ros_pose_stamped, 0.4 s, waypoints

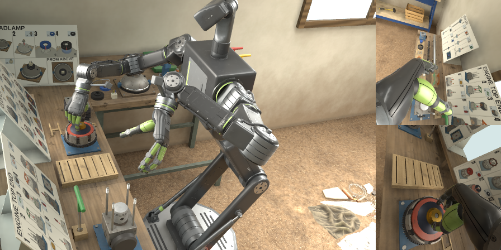R 496 -199 107, -1 -2 -100, 59 81 -2, 28, tips 7 14 124, 15 71 125, 6 43 74, -10 40 66, -21 39 60. L 477 387 430, 79 -3 -61, 19 -94 29, 96, tips 15 12 123, 21 -106 124, 4 -106 125, -13 -107 122, -28 -104 102. Base. Camera 806 1263 1186, -40 -72 -57, -91 40 14
right_pose: {position: {x: 0.4964, y: -0.1986, z: 0.1070}, orientation: {x: -0.308, y: -0.951, z: 0.012, w: 0.004}}
right_gripper: {position: 0.0282}
right_thumb: {thumb_x: 0.0068, thumb_y: 0.0140, thumb_z: 0.1242}
right_index: {index_x: 0.0149, index_y: 0.0711, index_z: 0.1253}
right_middle: {middle_x: 0.0063, middle_y: 0.0434, middle_z: 0.0740}
right_ring: {ring_x: -0.0101, ring_y: 0.0401, ring_z: 0.0658}
right_little: {little_x: -0.0210, little_y: 0.0394, little_z: 0.0596}
left_pose: {position: {x: 0.4771, y: 0.3872, z: 0.4296}, orientation: {x: 0.884, y: 0.151, z: 0.433, w: 0.090}}
left_gripper: {position: 0.0960}
left_thumb: {thumb_x: 0.0150, thumb_y: 0.0120, thumb_z: 0.1231}
left_index: {index_x: 0.0211, index_y: -0.1057, index_z: 0.1242}
left_middle: {middle_x: 0.0040, middle_y: -0.1062, middle_z: 0.1253}
left_ring: {ring_x: -0.0126, ring_y: -0.1069, ring_z: 0.1215}
left_little: {little_x: -0.0282, little_y: -0.1044, little_z: 0.1022}
base: {forward: 0.0000, left: 0.0000, turn_left: 0.000}

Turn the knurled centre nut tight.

right_pose: {position: {x: 0.4959, y: -0.2399, z: 0.1090}, orientation: {x: -0.307, y: -0.952, z: 0.008, w: 0.005}}
right_gripper: {position: 0.0197}
right_thumb: {thumb_x: 0.0149, thumb_y: 0.0225, thumb_z: 0.1242}
right_index: {index_x: 0.0151, index_y: 0.0709, index_z: 0.1253}
right_middle: {middle_x: 0.0062, middle_y: 0.0435, middle_z: 0.0741}
right_ring: {ring_x: -0.0102, ring_y: 0.0401, ring_z: 0.0657}
right_little: {little_x: -0.0208, little_y: 0.0395, little_z: 0.0584}
left_pose: {position: {x: 0.4742, y: 0.3906, z: 0.4296}, orientation: {x: 0.884, y: 0.151, z: 0.434, w: 0.091}}
base: {forward: -0.0005, left: 0.0005, turn_left: 0.003}
